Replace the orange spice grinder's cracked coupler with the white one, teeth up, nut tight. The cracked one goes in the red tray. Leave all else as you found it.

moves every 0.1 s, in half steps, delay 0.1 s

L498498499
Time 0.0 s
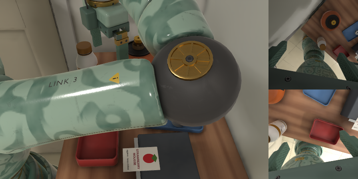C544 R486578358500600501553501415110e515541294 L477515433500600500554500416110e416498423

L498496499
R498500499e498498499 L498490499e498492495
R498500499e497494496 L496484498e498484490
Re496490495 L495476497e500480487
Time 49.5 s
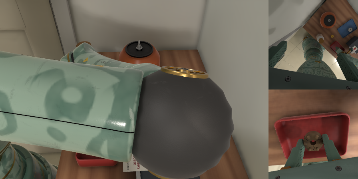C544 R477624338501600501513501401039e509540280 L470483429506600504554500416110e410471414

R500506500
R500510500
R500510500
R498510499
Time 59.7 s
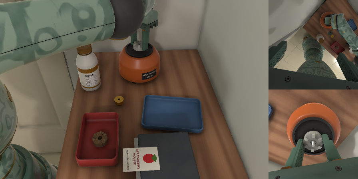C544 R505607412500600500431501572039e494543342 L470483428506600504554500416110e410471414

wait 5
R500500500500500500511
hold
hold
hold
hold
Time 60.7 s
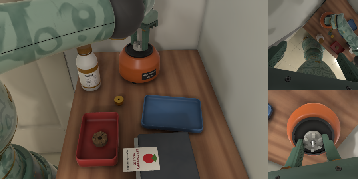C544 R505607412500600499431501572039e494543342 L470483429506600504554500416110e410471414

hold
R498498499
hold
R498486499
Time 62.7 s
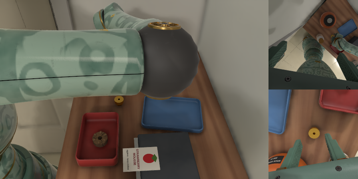C544 R489621373500600500409500459050e509545307 L470483429506600504554500416110e410471414

hold
hold
R498520499500500500491
R497540501
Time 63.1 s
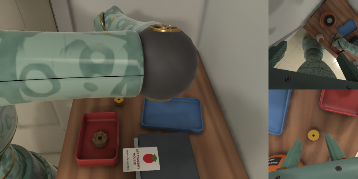C544 R489622373500600500409500458050e509545307 L470483429506600504554500416110e410471414

R497544501
R497534501
R500520500501500498500
hold
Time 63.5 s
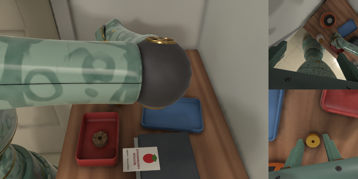C544 R488630373500600500409500458041e508550308 L470483429506600504554500416110e410471414

hold
hold
R498498499500500500482
hold
hold
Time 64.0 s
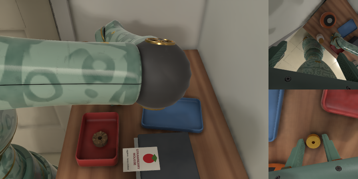C544 R488631373501600500409501458028e508550308 L470483429506600504554500416110e410471414

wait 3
R500490500500498500500
R500476500500494500500
R500456500500482500500
R500434500500466500500
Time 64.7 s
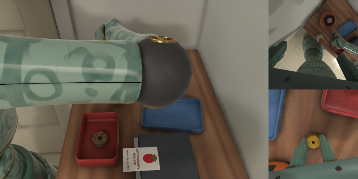C544 R488628373501600500410501456027e508549308 L470483429506600504554500416110e410471414

R504420509500452500500
R510412523499446502500
R517414541497442501500
R522420557498440499500
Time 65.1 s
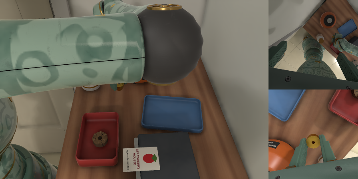C544 R490613375500600500428501430027e509537309 L470483428506600504554500416110e410471414

R528432567500440500500
R531442575500440500500
R534456581500440500500
R538472588500440500500
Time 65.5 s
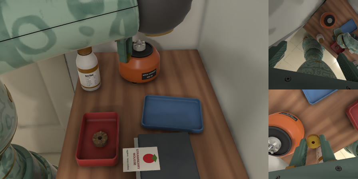C544 R495598389500600500465500406027e506526319 L470483429506600504554500416110e410471414

R536486587503444499500
R532496578503448499500
R525506560501458498500
R518516539501470498500
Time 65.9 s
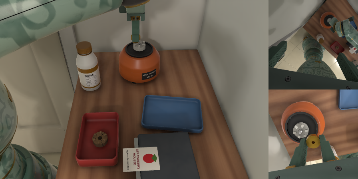C544 R502594406499600500505500400027e498526335 L470484429506600504554500416110e410471414

R510518519501482498500
R503512506
hold
hold
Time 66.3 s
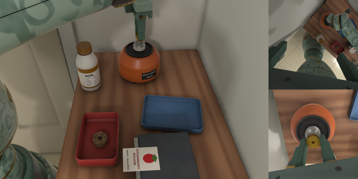C544 R505597412500600500520500402027e494529342 L470484429506600504554500416110e410471414

hold
hold
R497500501
R497502501
R497504501
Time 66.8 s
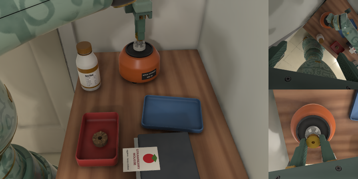C544 R505597412500600501520501402027e494529342 L470483429506600504554500416110e410471414

R500506500
R500508500
R498510499
R500498500
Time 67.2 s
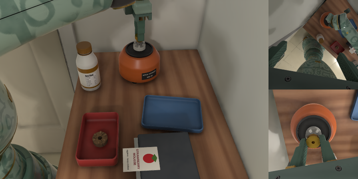C544 R505598412500600500520500402027e494530342 L470483429506600504554500416110e410471414

hold
hold
R498498499
hold
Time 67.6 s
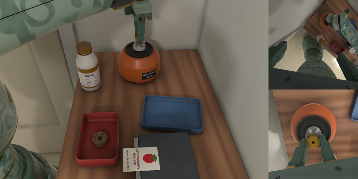C544 R505598412500600500520500402027e494530342 L470483429506600504554500416110e410471414

hold
R500496500
hold
R498496499
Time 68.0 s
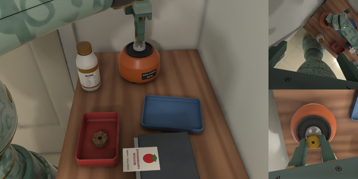C544 R505598412500600501520501402027e494530342 L470483429506600504554500416110e410471414

hold
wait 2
R500500500
R501504498
R499508497
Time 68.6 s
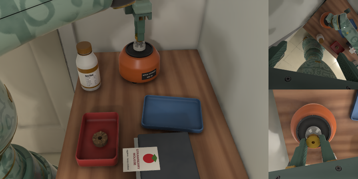C544 R505598412500600501520500402027e494530342 L470483429506600504554500416110e410471414

R499510497
R500496500
hold
hold
